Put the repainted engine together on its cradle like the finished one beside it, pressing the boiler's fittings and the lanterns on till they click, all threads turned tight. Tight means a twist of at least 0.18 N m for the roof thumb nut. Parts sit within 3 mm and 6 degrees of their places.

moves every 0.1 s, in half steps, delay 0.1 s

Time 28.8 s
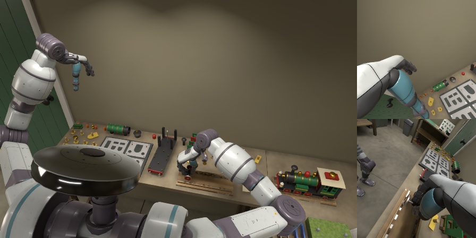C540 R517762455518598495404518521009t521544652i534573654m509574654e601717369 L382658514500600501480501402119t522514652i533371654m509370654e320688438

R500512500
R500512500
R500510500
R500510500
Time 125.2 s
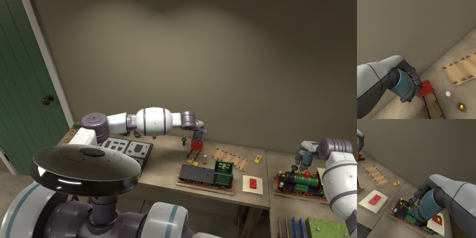C540 R640712428501600501520499598013t522541653i534575655m509574654e612661291 L528755509499600500460499408000t521453652i533433654m509432654e405693463

Li499505499m499505498
hold
hold
L500476500500502500500e497480503
L502448499500506500500e491466504
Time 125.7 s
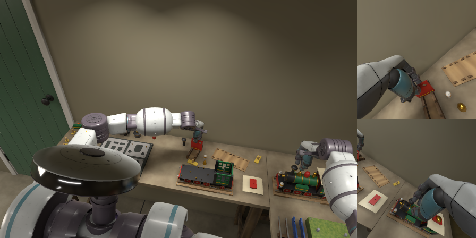C540 R640712428501600501520499598013t522541653i534575655m509574654e612662291 L528754509499600499459499409000t521453653i533433655m509432654e404692463

L502412495501518497500e481454505
L503390486499532496500e472450504
L507376472499546496500e467448504
L513376455500556496500e471452502
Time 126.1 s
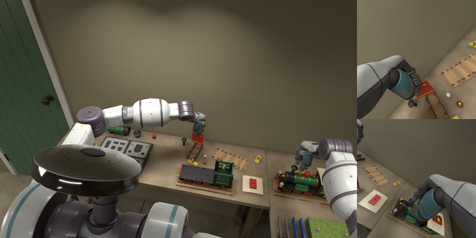C540 R640712428501600501520499598013t522541653i534575655m509574654e612662291 L530733506501600500442501419000t521453653i533433655m509432654e400682464

L523394430500564494500e479466501
L531414407500568494500e487480500
L538446385500570494500
L542470373500570494500
